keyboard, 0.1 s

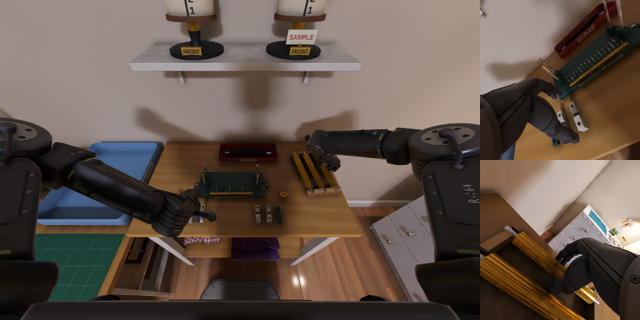R 371 559 437, 0 100 -1, 99 0 11, 35, tips 12 15 105, 20 64 105, 5 63 105, -8 33 55, -18 33 50. L -141 516 236, 0 100 0, 9 0 -100, 74, tips 13 4 104, 20 -82 106, 5 -83 106, -8 -34 56, -18 -33 50. Base. Head 0 49. Camera 586, 0 75 66, 100 0 0

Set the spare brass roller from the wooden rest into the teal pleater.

R> x5 thumb 0 4 0 index 0 -3 0 middle 0 -3 0
